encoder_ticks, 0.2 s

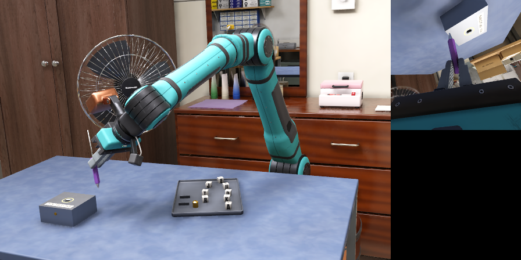R joints 36 27 79 -50 75 110, 672 -641 137, -37 -65 -66, 78 -60 16, 12. Base. Camera 1814 -417 470, -97 3 -22, 4 100 -5
2453,2351,2943,1475,2903,3302,12,0,0,2048

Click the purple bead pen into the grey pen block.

2455,2380,2932,1357,2888,3260,0,0,0,2048
